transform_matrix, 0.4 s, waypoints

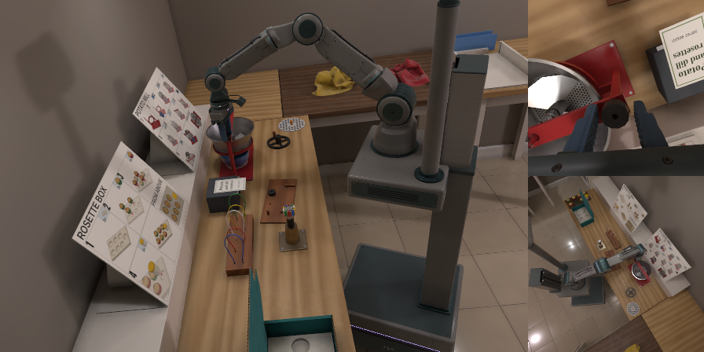R 642 163 207, 0 -1 -100, -14 99 -1, 39. Base. Camera -164 1330 995, 41 -71 -58, -90 -42 -13
matrix: -0.990 -0.143 0.003 0.642 -0.143 0.990 -0.008 0.163 -0.001 -0.008 -1.000 0.207; gripper: 0.039
base: 0.000 0.000 0.000

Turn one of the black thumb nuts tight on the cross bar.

matrix: -0.442 -0.897 0.001 0.642 -0.897 0.442 -0.003 0.162 0.002 -0.002 -1.000 0.207
base: 0.000 0.000 0.001
